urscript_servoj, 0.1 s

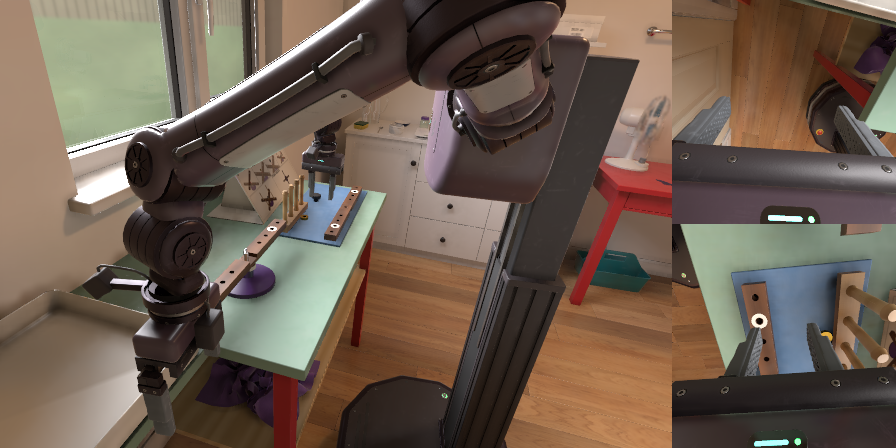R joints 106 57 -125 119 -67 -3 64, 394 -246 135, 1 1 -100, 100 -9 1, 47. L joints -38 118 9 100 -54 16 116, 423 464 156, 0 0 -100, 0 -100 0, 110. Torso joints 770. Base. Camera 212 782 568, 11 -89 -45, -98 -16 7
servoj([1.8546, 1.0003, -2.1730, 2.0848, -1.1716, -0.0455, 1.1183]) # right
rq_move(146) # right
servoj([-0.6604, 2.0572, 0.1493, 1.7386, -0.9495, 0.2851, 2.0315]) # left
rq_move(0) # left
set_torso([0.770])
set_base([0.000, 0.000, 0.0000])

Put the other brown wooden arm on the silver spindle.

servoj([1.8853, 1.1824, -2.2108, 2.1189, -1.2063, -0.0802, 0.9726]) # right
servoj([-0.6621, 2.0577, 0.1501, 1.7383, -0.9484, 0.2842, 2.0322]) # left
